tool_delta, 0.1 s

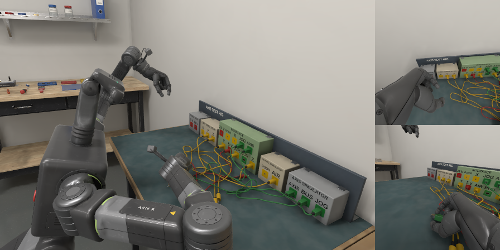R -51 511 845, -32 78 54, 56 -30 77, 10, tips 16 29 124, 15 65 125, 7 43 68, -10 40 61, -22 40 55. L -99 259 1102, 34 88 -33, -69 -1 -72, 14, tips 15 -26 125, 15 -67 125, 6 -43 74, -10 -40 66, -21 -39 60. Base. Camera 531, 1 35 94, 100 -2 0

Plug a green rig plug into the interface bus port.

R499497500500500500499t500500500i500500500m500501502r500501501l500500500 L500500500t500500500i500499500m500500500l500500499 B500500500
